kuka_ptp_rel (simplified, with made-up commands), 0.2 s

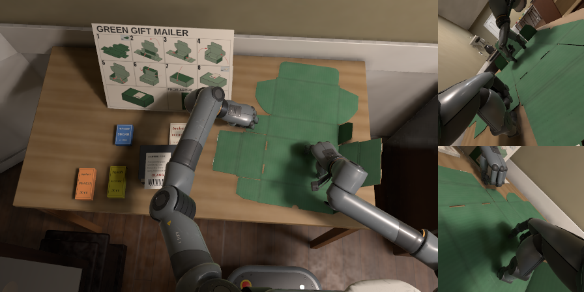R joints 19 38 -51 115 12 -67 49, 514 -71 18, 1 1 -100, 96 28 1, 45, tips 17 4 123, 27 88 125, 6 44 75, -13 40 66. L joints 48 34 -38 55 106 -71 -93, 642 141 12, 13 -27 -95, 13 96 -26, 1, tips 17 -20 108, 23 -32 83, 6 -44 75, -13 -40 67. Torso joints 660. Base. Camera 124 204 1213, 35 2 -94, 3 -100 -2

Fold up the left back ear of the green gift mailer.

R: PTP_REL {A1 -0.08, A2 -0.52, A3 -0.40, A4 -1.54, A5 -0.43, A6 1.14, A7 0.01}
R: GRIP(30.4)
L: PTP_REL {A1 1.52, A2 0.24, A3 -4.50, A4 3.29, A5 -5.91, A6 2.10, A7 6.17}
L: GRIP(1.3)
